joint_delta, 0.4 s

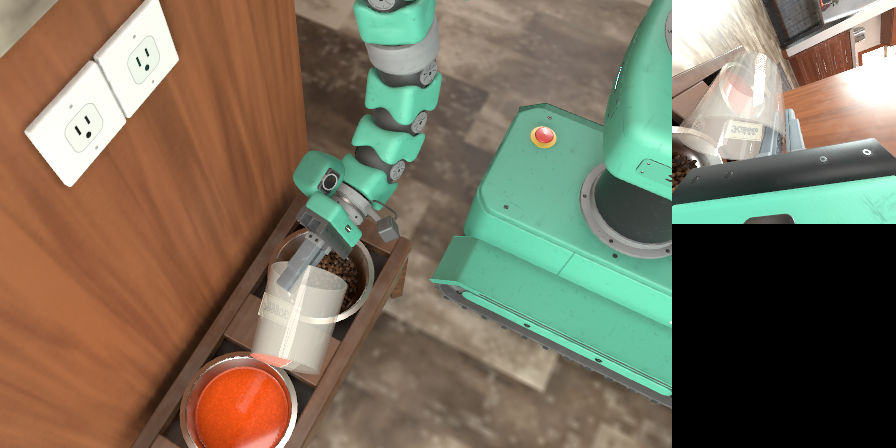R joints -34 27 11 28 -65 -26 86, 416 460 403, 15 96 -24, 21 21 95, 6. Torso joints 12. Camera 193 707 1219, 23 -39 -89, -88 -48 -1

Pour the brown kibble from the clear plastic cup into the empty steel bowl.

R449465507511574566437499
